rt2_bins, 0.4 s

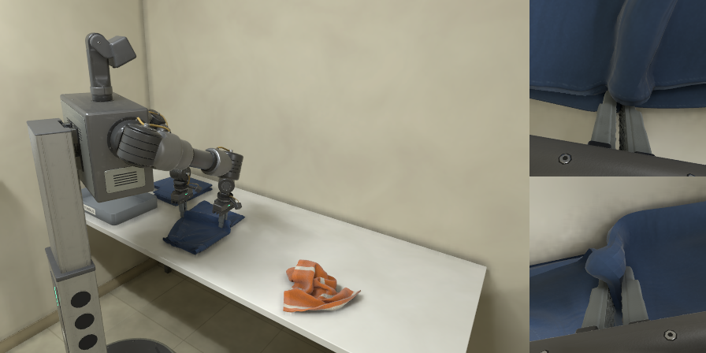R 511 43 26, -5 10 -99, -91 -41 0, 9. L 416 241 20, 1 -4 -100, -87 -49 1, 6. Base. Camera -267 -1270 850, 57 74 -36, 80 -60 4

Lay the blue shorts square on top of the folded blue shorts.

0 128 128 128 128 128 128 243 127 129 130 128 128 127 191 128 128 128
